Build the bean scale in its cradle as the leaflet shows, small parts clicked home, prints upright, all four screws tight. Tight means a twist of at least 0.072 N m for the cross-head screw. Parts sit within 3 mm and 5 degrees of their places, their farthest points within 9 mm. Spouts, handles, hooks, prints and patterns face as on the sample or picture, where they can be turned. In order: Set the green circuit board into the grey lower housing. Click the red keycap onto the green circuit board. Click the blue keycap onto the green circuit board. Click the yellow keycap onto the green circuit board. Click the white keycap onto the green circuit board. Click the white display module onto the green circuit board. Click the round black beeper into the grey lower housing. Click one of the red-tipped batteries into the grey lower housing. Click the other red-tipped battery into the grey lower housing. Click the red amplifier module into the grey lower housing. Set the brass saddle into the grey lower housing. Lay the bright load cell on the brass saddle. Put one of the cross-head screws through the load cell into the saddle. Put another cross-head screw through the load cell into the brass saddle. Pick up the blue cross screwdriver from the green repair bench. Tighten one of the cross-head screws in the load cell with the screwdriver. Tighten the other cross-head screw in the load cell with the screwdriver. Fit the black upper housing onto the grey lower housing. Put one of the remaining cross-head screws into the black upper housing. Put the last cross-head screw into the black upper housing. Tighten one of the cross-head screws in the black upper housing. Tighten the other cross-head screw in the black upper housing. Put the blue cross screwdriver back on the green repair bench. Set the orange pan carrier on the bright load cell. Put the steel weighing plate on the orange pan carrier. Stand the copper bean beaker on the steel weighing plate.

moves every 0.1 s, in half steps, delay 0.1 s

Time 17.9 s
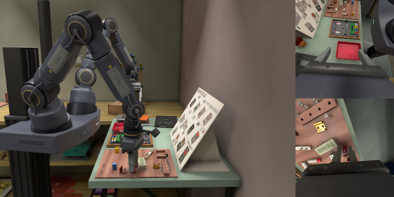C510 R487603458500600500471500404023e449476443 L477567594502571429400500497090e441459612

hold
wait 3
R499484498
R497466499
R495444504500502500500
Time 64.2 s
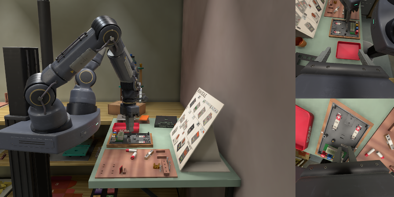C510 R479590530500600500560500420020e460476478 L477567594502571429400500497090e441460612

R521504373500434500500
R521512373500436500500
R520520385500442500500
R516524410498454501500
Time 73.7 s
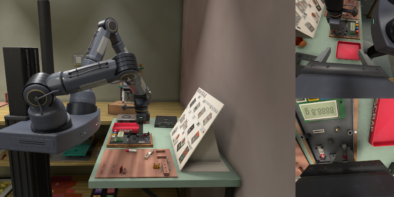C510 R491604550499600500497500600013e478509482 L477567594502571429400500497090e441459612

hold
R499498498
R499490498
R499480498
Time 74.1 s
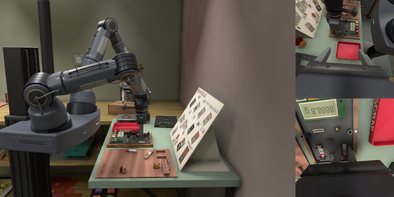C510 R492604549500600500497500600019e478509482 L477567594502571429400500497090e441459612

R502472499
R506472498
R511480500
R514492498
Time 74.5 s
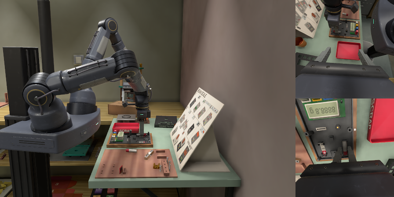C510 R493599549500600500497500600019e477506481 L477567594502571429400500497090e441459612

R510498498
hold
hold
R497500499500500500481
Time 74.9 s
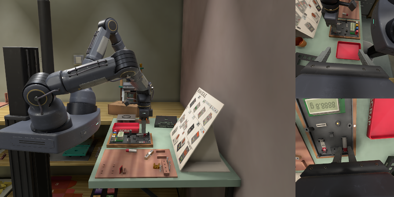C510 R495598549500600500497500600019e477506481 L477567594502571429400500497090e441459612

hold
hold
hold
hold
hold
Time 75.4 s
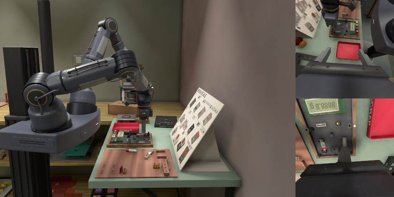C510 R495598549499600500497500600000e477506481 L477567594502571429400500497090e441459612

R497502499
R497506499
R499510498
R499510498
R497510499
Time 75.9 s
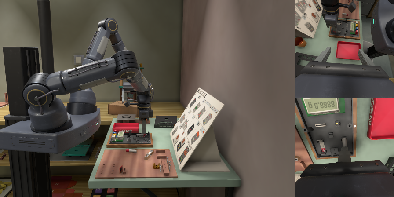C510 R495600549500600500497500600000e477507481 L477567594502571429400500497090e441459612

R497512499
R497512499
R497512499
R497514499
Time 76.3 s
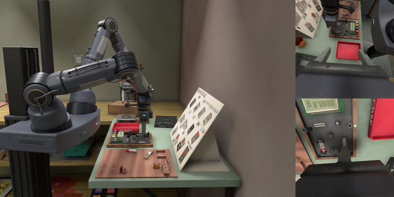C510 R495601549500600500497500600000e477507481 L477567594502571429400500497090e441459612

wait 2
R497502499
R497492499
R497478499
R494466496
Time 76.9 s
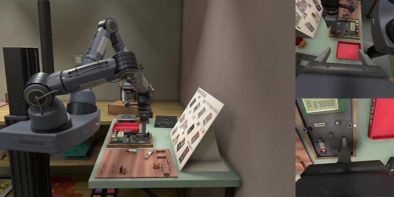C510 R495600549499600500497500600000e477507481 L477568594502571429400500497090e441460612

R490458476e492476471
R485456450500504500500e488468446
R478464418500508500500e482462423
R470476400500508500523e474460411
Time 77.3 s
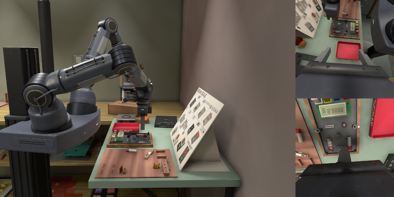C510 R494593545500600500498500600000e475502475 L477568594502571429400500497090e441460612

R466490386500508500500e469464402
R467498388500510500500e464470407
R468506385500510500500
R468512392500508500500
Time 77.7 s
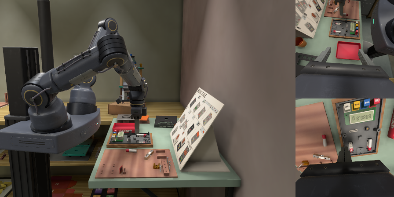C510 R487590520500600500506500600008e469494456 L477567594502571429400500497090e441459612

R474518409500508500500
R479524433
R489526464498504501500
R494524485
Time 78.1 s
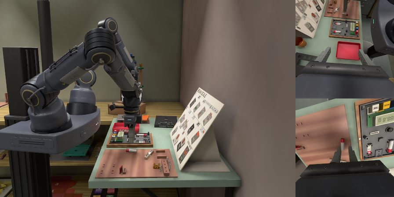C510 R482594504500600500510500599023e461491443 L477567594502571429400500497090e441459612

R497514499
hold
hold
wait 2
R499506498500506500500
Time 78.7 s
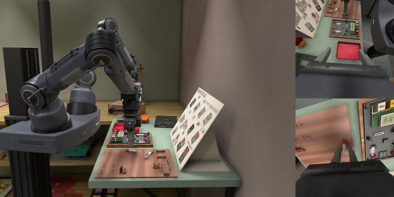C510 R482597503500600500511500599023e462492443 L477567594502571429400500497090e441459612

R498516496500514500500
R498526496500514500500
R499532498500510500500e514522503
R499528498502506499500e512522502
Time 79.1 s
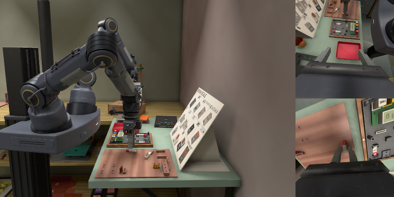C510 R482600503500600500518500598023e463494443 L477567594502571429400500497090e441459612

R499522498e509518500
R497510499e504510500
hold
hold
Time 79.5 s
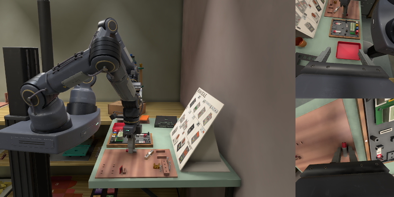C510 R482605503500600500521500598023e465497444 L477567594502571429400500497090e441459612

R497498499500500500477
hold
hold
hold
hold
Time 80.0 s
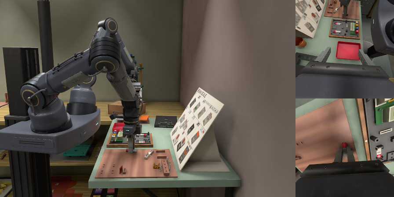C510 R482605503500600500521500598013e465497444 L477567594502571429400500497090e441460612

hold
R499482498
R500462500
R499444503499508498500
R500438504500520500500
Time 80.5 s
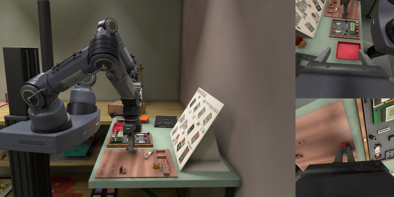C510 R482601503500600500521500598013e464495443 L477567594502571429400500497090e441460612

R503452512500540500500
R508470518500560500500
R509486525500580500500e506486530
R511490530500592500500e509488535
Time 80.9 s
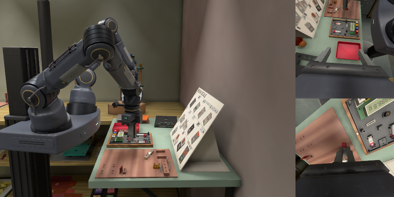C510 R483592505500600500545500589013e460488445 L477567594502571429400500497090e441460612

R509494531500596500500e509488540
R511494530500596500500
R510496528500598500500
R511496530500598500500
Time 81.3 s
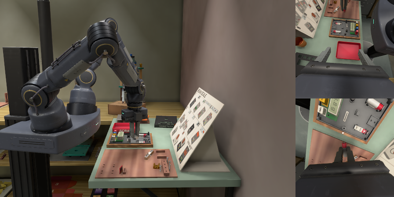C510 R486590511500600500591500542013e462485453 L477568594502571429400500497090e441460612

R511498530500598500500
R511498530502596499500
R511500530501600497500e504492544
R511502530499600498500
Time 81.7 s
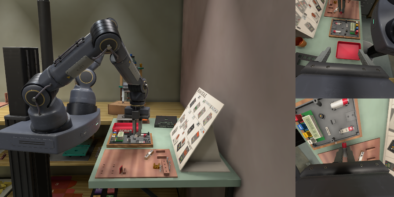C510 R488590518500600500597500474013e463482462 L477568594502571429400500497090e441460612

R510504528500598500500
R510502528500598500500
R510504528502596499500
R510508528502590499500
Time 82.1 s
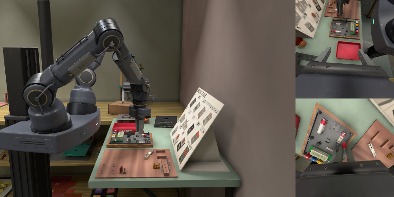C510 R491591524500600500557500418013e463480472 L477568594502571429400500497090e441460612

R507518521500574500500
R506526515500554500500
R502532506500530500500
R501528502
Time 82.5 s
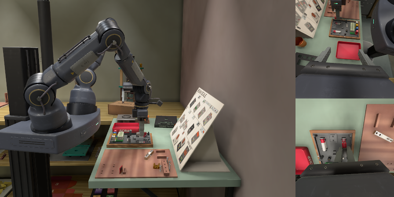C510 R493593529500600500511500401013e464481481 L477568594502571429400500497090e441459612

R497518499e511514500
hold
hold
hold
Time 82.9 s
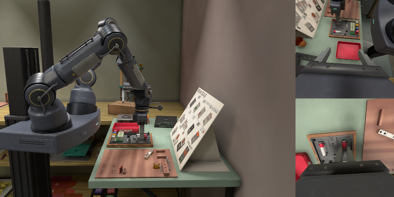C510 R493599529500600500503500400013e466483483 L477567594502571429400500497090e441459612

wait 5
R497502499
R496506500
R496510500
R497512499
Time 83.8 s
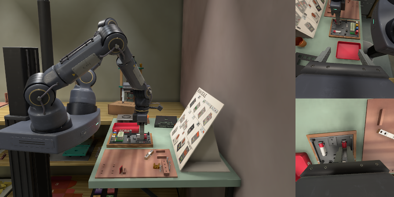C510 R493599529500600500503500400013e466484483 L477568594502571429400500497090e441459612

R499514498
R499514498
R499514498
R497514499
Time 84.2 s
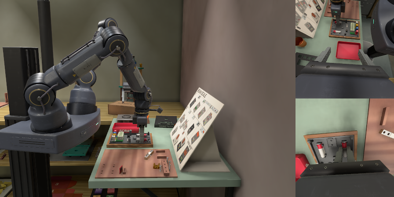C510 R493602530500600500503500400013e467485484 L477568594502571429400500497090e441459612

R497516499
R497516499
hold
hold
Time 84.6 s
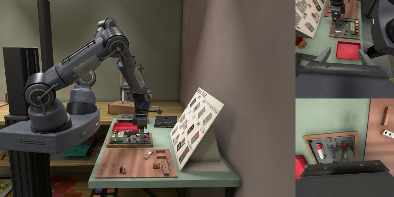C510 R493603530500600500503500400013e467486485 L477567594502571429400500497090e441459612

hold
R497506499
R497500499500500500510
R497498499500500500506
hold
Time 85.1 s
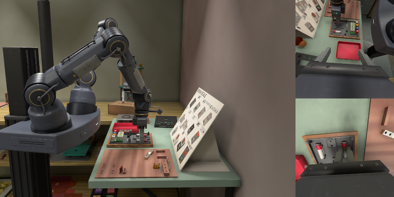C510 R493603530500600500503500400013e467486485 L477568594502571429400500497090e441460612

hold
R497496497
R498484496
R498468496
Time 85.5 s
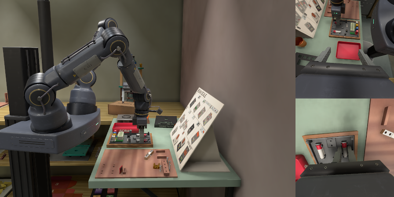C510 R493603529500600500503500400019e467486485 L477567594502571429400500497090e441459612

R496448486502494499500
R491438469500486500500
R482448434500470500500
R475464402500452500495
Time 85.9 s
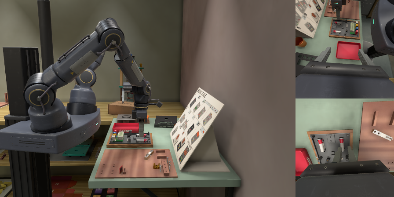C510 R492593525500600500510500401019e463480480 L477567594502571429400500497090e441459612

R471478382500444500500
R469484378500442500500e458482394
R469492378500442500500e456490399
R469496378498440501500e452492405
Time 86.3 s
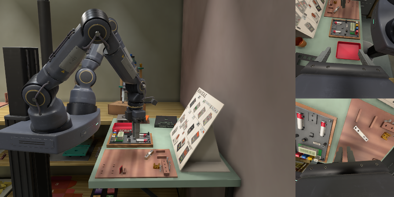C510 R486588502500600500547500412014e455474460 L477567594502571429400500497090e441459612

R468502376498440501500
R469506378500442500500
R469512378500440500500
R470516380498442501500
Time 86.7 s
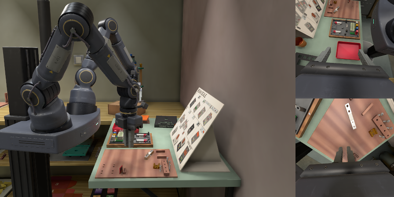C510 R480589477500600501579500439014e444472441 L477567594502571429400500497090e441459612

R473522398498450501500
R479524417500458500500
R487524451500474500500
R494522481
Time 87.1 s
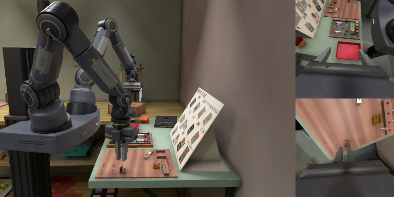C510 R475594457500600501595500469014e435474430 L477567594502571429400500497090e441459612

R497516499
hold
hold
hold
